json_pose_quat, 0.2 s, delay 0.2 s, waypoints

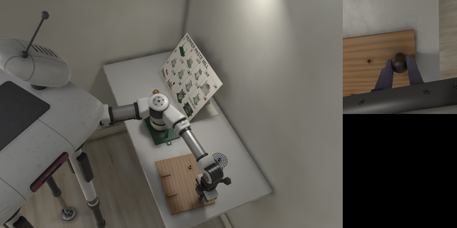R 379 -579 43, 0 1 -100, -58 -81 0, 26. Camera -199 -634 1304, 56 26 -79, 52 -85 9
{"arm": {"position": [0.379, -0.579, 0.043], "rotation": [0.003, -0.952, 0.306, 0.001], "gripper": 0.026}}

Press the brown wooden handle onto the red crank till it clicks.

{"arm": {"position": [0.381, -0.576, 0.054], "rotation": [0.000, -0.952, 0.305, 0.001], "gripper": 0.001}}
